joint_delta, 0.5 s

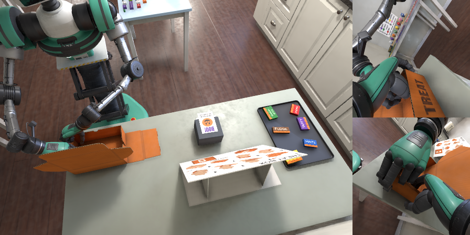R joints 52 25 -36 73 72 -80 -64, 567 -117 50, 10 -3 -99, 7 100 -2, 36, tips 15 22 124, 24 73 126, 6 73 125, -10 38 63, -22 40 57. L joints 44 12 -45 83 70 -64 -71, 495 -96 44, 28 -27 -92, 24 95 -20, 43, tips 15 -14 124, 24 -72 125, 6 -72 126, -10 -39 64, -22 -40 58. Torso joints 256. Base. Camera 1030 304 927, -50 11 -86, 28 96 -4

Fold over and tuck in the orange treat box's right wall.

R509483490451498495488499t500500500i500499500m500499500r500502512l501499503 L500492494473499499493494t503493501i500500500m500500500r500500507l500500501 T498 B500500500
